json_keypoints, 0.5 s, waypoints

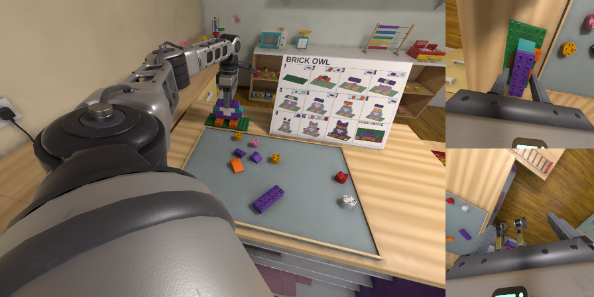R 496 -220 340, 0 0 -100, 0 -100 0, 110. L 431 636 101, 0 0 -100, -69 -72 0, 44. Base. Head 60 43. Camera 81 72 455, 36 63 -68, 87 -50 0
{"right": {"points": [495.5, -220.2, 459.6, 495.5, -155.1, 339.6, 495.5, -285.1, 339.5]}, "left": {"points": [430.4, 635.0, 220.6, 408.7, 612.6, 100.4, 452.6, 658.5, 100.7]}, "base": [0.0, 0.0, 0.000], "head": [1.049, 0.750]}

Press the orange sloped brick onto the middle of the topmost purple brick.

{"right": {"points": [495.5, -220.2, 459.3, 495.5, -155.2, 339.4, 495.5, -285.2, 339.3]}, "left": {"points": [418.5, 608.9, 284.9, 401.3, 582.8, 164.8, 436.1, 636.0, 165.0]}}
